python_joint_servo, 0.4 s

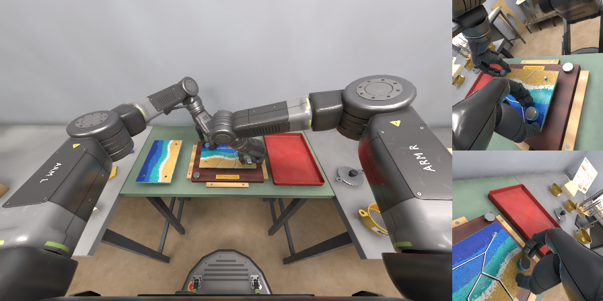R joints 101 12 -111 97 83 -105 157, 448 -91 65, 0 0 -100, 26 -96 0, 38, tips 15 20 124, 24 73 125, 7 73 125, -10 40 66, -21 39 60. L joints 87 13 -90 44 123 -94 -102, 534 78 67, 0 0 -100, 67 74 0, 38, tips 15 -21 125, 24 -73 125, 6 -74 125, -10 -40 66, -21 -39 59. Torso joints 295. Base. Head 0 46. Camera 93 0 524, 66 0 -75, 0 -100 0
right.servo_j([1.770, 0.214, -1.931, 1.687, 1.443, -1.829, 2.738])
right.gripper.move(0.038)
right.move_thumb(0.015, 0.020, 0.124)
right.move_index(0.024, 0.073, 0.125)
right.move_middle(0.007, 0.073, 0.125)
right.move_ring(-0.010, 0.040, 0.066)
right.move_little(-0.021, 0.039, 0.060)
left.servo_j([1.520, 0.235, -1.563, 0.761, 2.151, -1.640, -1.782])
left.gripper.move(0.038)
left.move_thumb(0.015, -0.021, 0.125)
left.move_index(0.024, -0.073, 0.125)
left.move_middle(0.006, -0.074, 0.125)
left.move_ring(-0.010, -0.040, 0.066)
left.move_little(-0.021, -0.039, 0.059)
torso.move(0.295)
base.move(0.000, 0.000, 0.000)
head.move(0.000, 0.806)

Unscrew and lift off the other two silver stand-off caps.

right.gripper.move(0.027)
right.move_thumb(0.015, 0.025, 0.124)
right.move_index(0.024, 0.066, 0.125)
right.move_middle(0.007, 0.068, 0.125)
right.move_ring(-0.010, 0.040, 0.065)
left.gripper.move(0.025)
left.move_thumb(0.015, -0.029, 0.125)
left.move_index(0.024, -0.067, 0.125)
left.move_middle(0.006, -0.067, 0.125)
